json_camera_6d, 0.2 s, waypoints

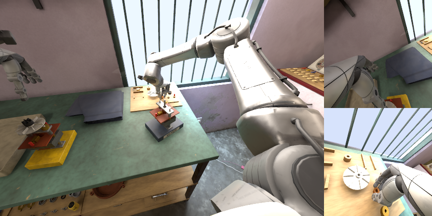R -1 -76 795, 0 75 67, 54 -56 63, 15, tips 16 36 134, 26 66 135, 7 67 135, -11 43 68. L -445 -72 419, 0 76 65, 46 58 -67, 104, tips 9 10 133, 25 -112 135, 6 -113 135, -11 -113 131. Base. Head -27 41. Camera 496, 0 -76 -65
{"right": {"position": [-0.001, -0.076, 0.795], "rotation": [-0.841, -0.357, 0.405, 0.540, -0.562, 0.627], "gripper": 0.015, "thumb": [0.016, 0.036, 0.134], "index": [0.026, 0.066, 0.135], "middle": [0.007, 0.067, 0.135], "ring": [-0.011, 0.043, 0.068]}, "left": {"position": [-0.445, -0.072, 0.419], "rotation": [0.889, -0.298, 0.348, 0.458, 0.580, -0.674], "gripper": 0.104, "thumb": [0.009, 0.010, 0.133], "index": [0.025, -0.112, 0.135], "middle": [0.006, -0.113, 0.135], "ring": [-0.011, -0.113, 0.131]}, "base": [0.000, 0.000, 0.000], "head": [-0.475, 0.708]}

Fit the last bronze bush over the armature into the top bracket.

{"right": {"position": [-0.001, -0.080, 0.739], "rotation": [-0.845, -0.353, 0.402, 0.535, -0.566, 0.626], "gripper": 0.000, "thumb": [0.016, 0.041, 0.133], "index": [0.025, 0.063, 0.134], "middle": [0.006, 0.063, 0.134], "ring": [-0.011, 0.044, 0.064]}, "left": {"position": [-0.445, -0.071, 0.418], "rotation": [0.889, -0.298, 0.348, 0.458, 0.581, -0.673], "gripper": 0.104, "thumb": [0.009, 0.010, 0.133], "index": [0.025, -0.112, 0.135], "middle": [0.006, -0.113, 0.135], "ring": [-0.011, -0.113, 0.131]}, "base": [0.000, 0.000, 0.001], "head": [-0.475, 0.708]}
